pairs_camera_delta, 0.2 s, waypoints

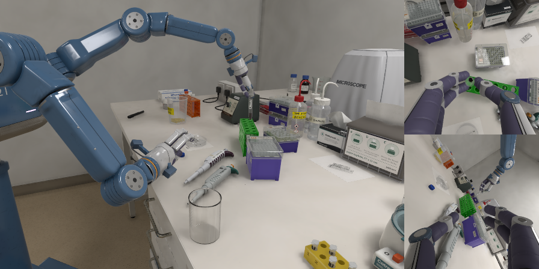R -54 31 737, 44 -31 84, 42 -76 -50, 45, tips 0 -32 145, 12 30 146, -12 30 146. L 191 -162 1062, 46 81 37, 13 35 -93, 6, tips 0 12 145, 12 -12 146, -12 -12 146. Camera 1311, 1 -94 -34

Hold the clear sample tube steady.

R: position x=+0 y=+1 z=+0 rotation rx=-0.1 ry=-0.1 rz=+0.6 grip=+1 thumb thumb_x=+0 thumb_y=-1 thumb_z=+0 index index_x=+0 index_y=+0 index_z=+0 middle middle_x=+0 middle_y=+0 middle_z=+0 | L: position x=-1 y=-20 z=-10 rotation rx=-0.2 ry=-0.3 rz=+0.5 grip=-6 thumb thumb_x=+0 thumb_y=-7 thumb_z=-3 index index_x=+0 index_y=+6 index_z=-2 middle middle_x=+0 middle_y=+6 middle_z=-2
